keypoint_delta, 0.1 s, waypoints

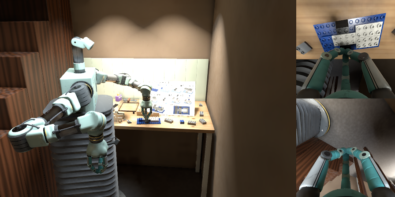R -222 642 843, 0 100 0, -2 0 -100, 0, tips 0 -6 146, 5 6 147, -8 5 147. L -20 757 1641, 0 100 2, 92 -1 39, 1, tips 0 6 148, 8 -5 148, -9 -5 147. Base. Camera 810, 0 34 94, 100 1 0

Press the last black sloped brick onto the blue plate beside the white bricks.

R500500500501500500501500500t500504499i496497498m504498498 L501515504494499494502499498t500496498i493504497m505503498 B499500500
